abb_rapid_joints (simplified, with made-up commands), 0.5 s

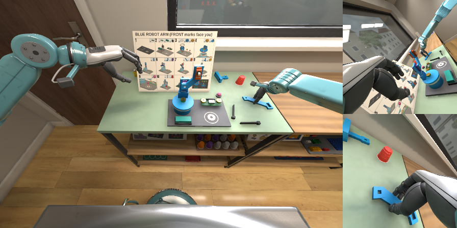R joints 89 59 -95 79 48 -57 73, 623 -470 816, 2 -2 -100, 81 -58 3, 20, tips 15 16 125, 24 50 126, 5 52 125. L joints 64 54 -38 114 94 -51 -14, 527 138 1031, 24 -44 -87, -44 75 -50, 37, tips 15 -21 124, 24 -73 125, 6 -73 125. Torso joints 229. Base. Camera 174 1 1274, 59 0 -80, 1 -100 0
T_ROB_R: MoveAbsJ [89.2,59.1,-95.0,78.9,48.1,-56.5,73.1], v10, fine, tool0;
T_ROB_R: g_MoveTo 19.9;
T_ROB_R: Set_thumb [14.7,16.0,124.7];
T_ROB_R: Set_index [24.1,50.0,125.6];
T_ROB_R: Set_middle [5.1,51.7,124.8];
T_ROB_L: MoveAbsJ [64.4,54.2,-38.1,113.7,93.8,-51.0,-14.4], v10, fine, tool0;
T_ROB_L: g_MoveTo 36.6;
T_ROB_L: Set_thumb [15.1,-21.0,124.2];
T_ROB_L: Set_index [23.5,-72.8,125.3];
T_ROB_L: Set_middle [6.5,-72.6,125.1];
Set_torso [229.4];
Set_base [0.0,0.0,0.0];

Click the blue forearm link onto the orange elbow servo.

T_ROB_R: MoveAbsJ [91.7,62.8,-92.7,89.3,43.2,-61.2,77.8], v100, fine, tool0;
T_ROB_R: g_MoveTo 5.4;
T_ROB_R: Set_thumb [16.8,39.0,120.5];
T_ROB_R: Set_index [20.9,38.7,120.7];
T_ROB_R: Set_middle [5.0,42.6,119.9];
T_ROB_L: MoveAbsJ [61.3,50.6,-39.7,115.5,85.5,-43.5,5.1], v80, fine, tool0;
T_ROB_L: g_MoveTo 74.1;
T_ROB_L: Set_thumb [15.1,-2.3,124.3];
T_ROB_L: Set_index [23.5,-91.2,125.4];
T_ROB_L: Set_middle [6.5,-91.4,125.2];
Set_base [-0.1,0.0,0.0];
